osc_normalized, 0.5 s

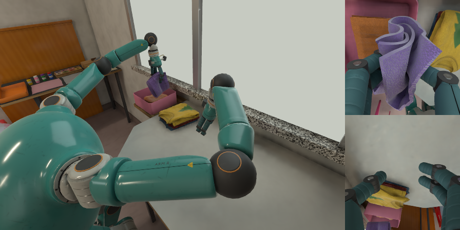R 563 -203 135, 10 32 -94, -98 -15 -15, 49, tips 0 -34 145, 12 32 147, -12 33 147. L 655 258 184, 0 -14 -99, 0 -99 14, 7, tips 0 12 144, 12 -12 146, -12 -12 146. Base. Camera 105 -582 598, 49 66 -56, 77 -64 -8

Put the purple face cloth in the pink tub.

[0.000, 0.000, 0.000, 0.000, 0.000, 0.000, 0.22, 0.000, 0.000, 0.000, 0.000, 0.000, 0.000, 0.000, 0.000, 0.000, 0.007, -0.011, -0.165, 0.000, 0.000, 0.000, 1.00, 0.000, 0.000, 0.000, 0.000, 0.000, 0.000, 0.000, 0.000, 0.000, 0.000, 0.000, 0.000]
